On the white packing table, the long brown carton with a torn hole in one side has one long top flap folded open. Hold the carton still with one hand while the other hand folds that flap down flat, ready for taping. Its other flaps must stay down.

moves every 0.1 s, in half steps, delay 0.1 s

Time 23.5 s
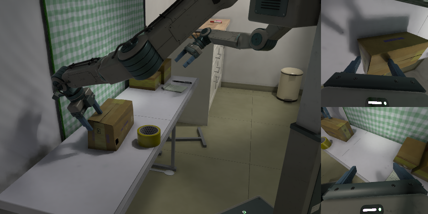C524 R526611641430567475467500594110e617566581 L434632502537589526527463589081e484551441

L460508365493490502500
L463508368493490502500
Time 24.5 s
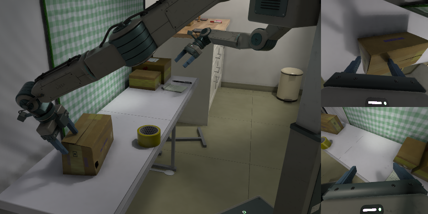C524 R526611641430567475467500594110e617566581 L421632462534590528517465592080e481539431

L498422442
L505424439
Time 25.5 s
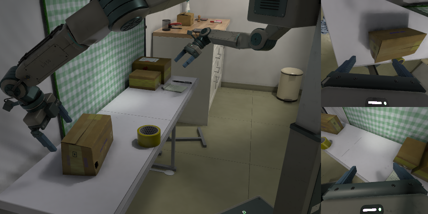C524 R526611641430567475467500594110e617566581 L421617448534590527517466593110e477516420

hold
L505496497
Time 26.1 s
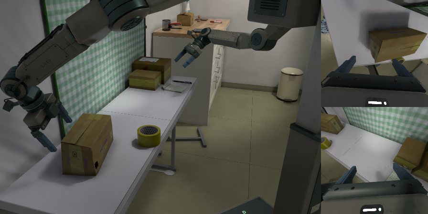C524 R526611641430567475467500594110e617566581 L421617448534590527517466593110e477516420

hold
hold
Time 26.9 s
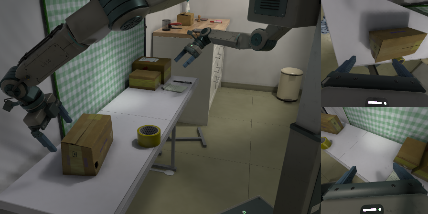C524 R526611641430567475467500594110e617566581 L421616448534590527517466593110e477516420

hold
hold
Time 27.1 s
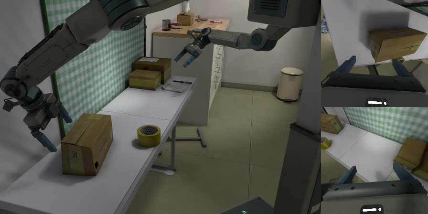C524 R526611641430567475467500594110e617566581 L421616448534590527517466593110e477516420

done
